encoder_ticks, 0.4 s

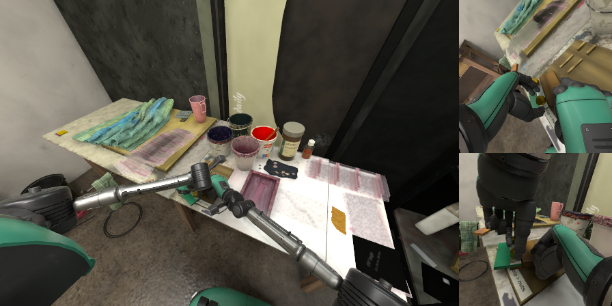R joints 39 -1 -70 60 64 1 -1, 469 260 33, 7 72 -69, 76 41 51, 0, tips 21 44 80, 17 51 125, 6 44 75, -10 40 66, -22 38 60. L joints 41 54 -62 114 23 -103 121, 428 280 54, 1 -1 -100, -37 -93 1, 34, tips 16 -22 125, 24 -72 126, 6 -71 125, -10 -40 66, -22 -39 59. Torso joints 239. Base. Camera 138 25 596, 69 23 -69, 29 -96 -4
2497,2033,1252,2727,2777,2055,2032,0,21,44,80,17,51,125,6,44,75,-10,40,66,-22,38,60,2515,2657,1338,3342,2305,879,3422,34,16,-22,125,24,-72,126,6,-71,125,-10,-40,66,-22,-39,59,239,0,0,2048

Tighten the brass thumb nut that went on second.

2505,2030,1238,2710,2782,2059,2038,0,21,44,80,15,55,126,6,44,75,-10,40,67,-22,39,61,2511,2654,1339,3332,2304,889,3427,27,15,-28,125,24,-66,126,6,-65,125,-10,-41,66,-21,-39,59,239,0,0,2048
